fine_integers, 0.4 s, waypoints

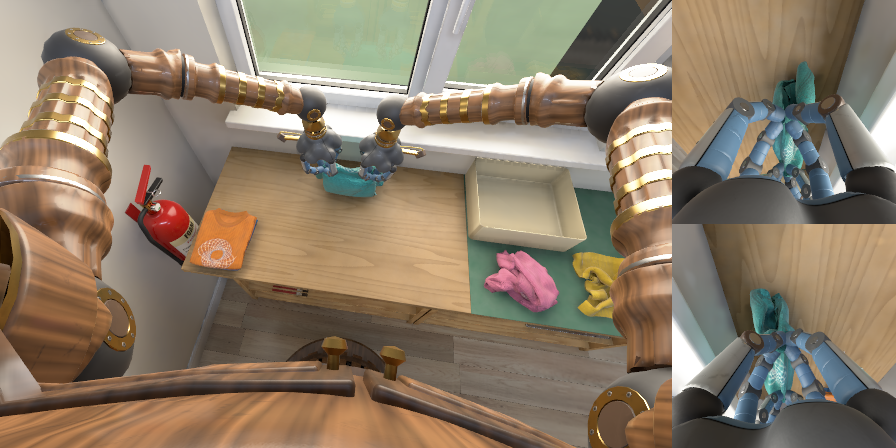R 717 -18 1009, 12 7 -99, -70 71 -3, 1, tips 0 -6 178, 8 4 179, -2 15 178, -19 0 175. L 717 146 1009, 12 -7 -99, 71 70 3, 11, tips 0 16 173, 12 0 171, 0 -14 172, -14 1 173. Base. Camera 104 11 1795, 46 7 -88, 15 -99 0
71711,-1807,100916,-11483,27803,285,111,0,-618,17791,844,391,17908,-233,1454,17842,-1870,-11,17477,71730,14552,100890,11644,27714,-360,1058,0,1616,17328,1175,49,17142,38,-1402,17241,-1404,82,17254,0,0,0

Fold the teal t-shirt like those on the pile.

68499,-1737,98587,-11152,27275,-111,0,0,1853,16043,-2877,-15,14948,4,-2191,15126,809,-33,15736,68536,14664,98566,11444,27134,11,0,0,217,16424,-796,33,15793,-49,740,15790,766,42,15785,4,5,3
